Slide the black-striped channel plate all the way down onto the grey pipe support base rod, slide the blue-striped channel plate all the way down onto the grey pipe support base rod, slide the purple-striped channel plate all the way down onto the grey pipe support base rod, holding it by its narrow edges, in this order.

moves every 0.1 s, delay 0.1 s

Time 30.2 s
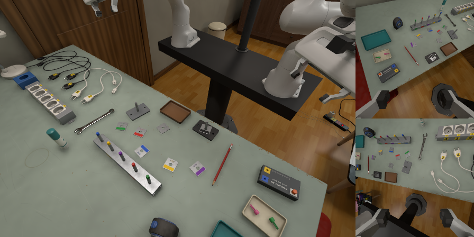C549 R436554423508590456418531548080e486481547 L580568336435574480461491592080e634482451

hold
L500500500491510498500
L500500500478525494500
L500500500470533492500
L500500500468535491500
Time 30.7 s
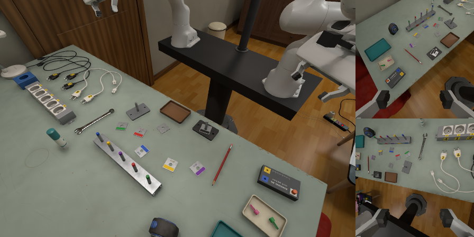C549 R436554423508590456418531548080e486481548 L580568336435573480486514598080e636482450

L500500500468536491500
L500500500469536491500
L500500500469535491500
L500500500468535491500
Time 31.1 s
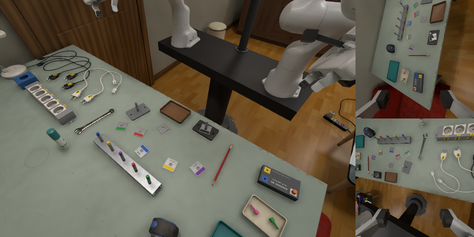C549 R436554423508590456418531548080e485481548 L580568336435574480542556571080e640482449

L500501500468535491500
L500501500469535492500
L500500500469535492500
L500500500469535491500
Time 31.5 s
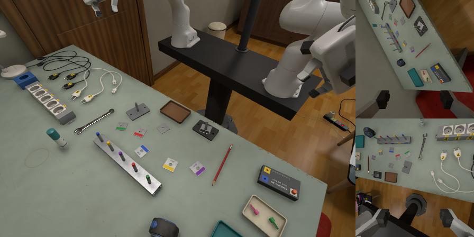C549 R436554423508590456418531548080e486481548 L580568336435573480574567504080e644482447

L500500500469535491500
L500500500468535491500e508501497
L500500500468535492500e508501497
L499500500469535492500
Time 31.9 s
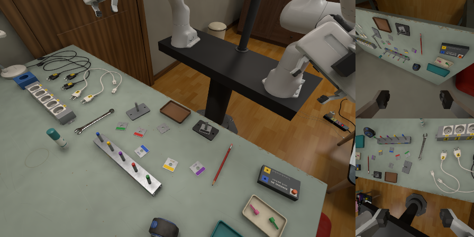C549 R436554423508590456418531548080e485481548 L580568336435573480565539435080e649483446

L500500500469535491500
L500500500468535491500
L500500500468535492500
L500500500469535491500
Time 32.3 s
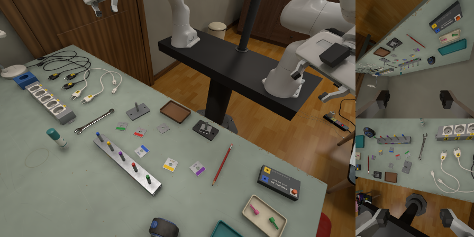C549 R436554423508590456418531548080e485481548 L580568336435573480511483402080e656484443

L500500500469535491500
L500500500469535492500
L500501500469535492500
L500500500468535491500
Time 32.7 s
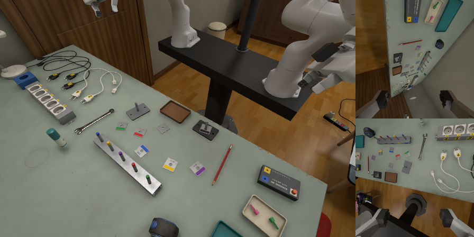C549 R436554423508590456418531548080e485481548 L580568336435573480462446425080e661486440

L495504502475527492500
L487510505487515493494
L479517507492508492500
L475521509492507490491
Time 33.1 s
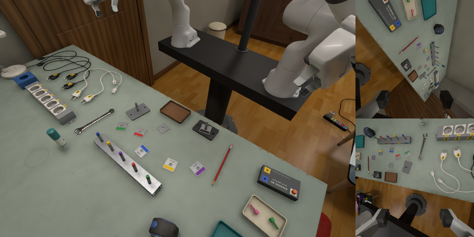C549 R436554423508590456418531548080e485481548 L575572337439577479431436465075e663486434

L474522510492508490500
L473521509491509490497
L473522509491509490500
L472522510491509490496
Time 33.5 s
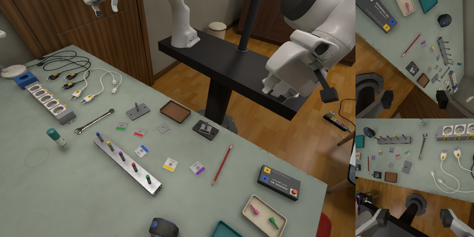C549 R436554423508590456418531548080e486481548 L563582341449583477418445484068e650481424

L473522509490509490500
L473521509490509490497
L474520509491509490500
L477518508492508491500
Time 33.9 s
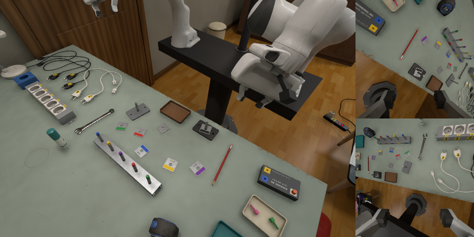C549 R436554423508590456418531548080e486481548 L550592345460587471409459503061e630479419

L481515506493507493500
L490508504496504497500
Le501500496
Le507500496
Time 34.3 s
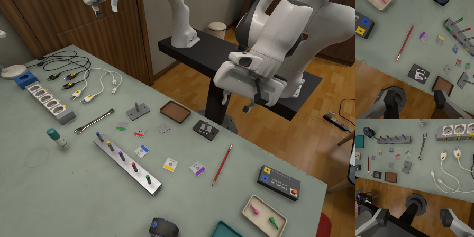C549 R436554423508590456418531548080e486481547 L545596346464588469407466512061e621480417

Le507500495
L500499501
Le506500495
hold
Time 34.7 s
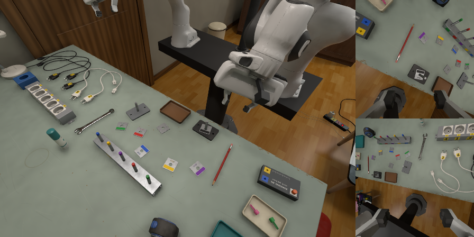C549 R436554423508590456418531548080e486481547 L545596346464588468407466511061e624480415

L501500500e506500494
Le506500493
hold
Le506500495
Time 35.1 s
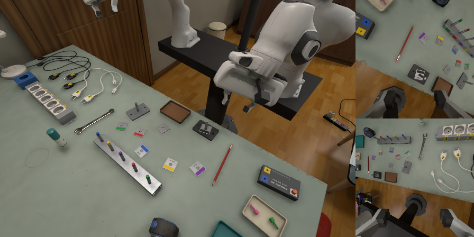C549 R436554423508590456418531548080e485481548 L545596346464588468407466511061e625480413

L494503503499502498496
L484513505495506493500
L475520510492509490493
L475524508491509490500
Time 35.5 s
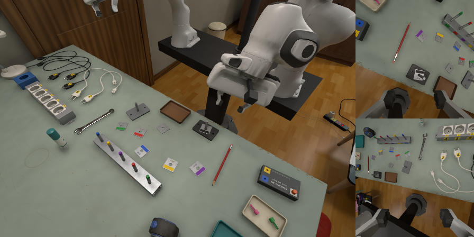C549 R436554423508590456418531548080e486481548 L540599348469589466405474519061e621481411

L476525509491510490500
L477526509491510490500e460512503
L481524506492509491500
L488520503493507493500
